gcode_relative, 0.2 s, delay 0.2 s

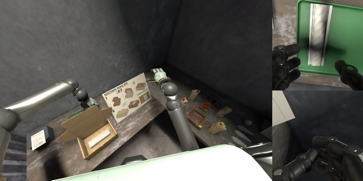R 637 -236 384, 97 0 -25, 25 0 97, 0, tips 0 -8 145, 23 2 146, 0 6 148, -23 2 146. L 583 294 110, 12 6 -99, -53 85 -1, 53, tips 0 36 144, 23 -35 146, 0 -35 146, -23 -35 146. Base. Camera 132 -12 795, 65 -11 -75, -17 -99 0

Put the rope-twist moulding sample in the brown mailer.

T2 G91 G1 X-1.5 Y-1.2 Z-17.4 A-1.2 B2.3 C0.0 S53.9
